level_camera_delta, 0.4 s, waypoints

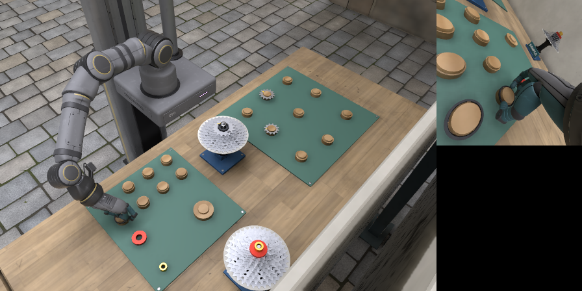R -270 879 468, 0 100 0, 96 0 -27, 22, tips 14 15 91, 14 63 91, 5 37 57. Base. Camera 892, 1 77 64, 100 -1 0

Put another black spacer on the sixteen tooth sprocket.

R500488500500500500496t500502499i500497499m500500499 B500500500
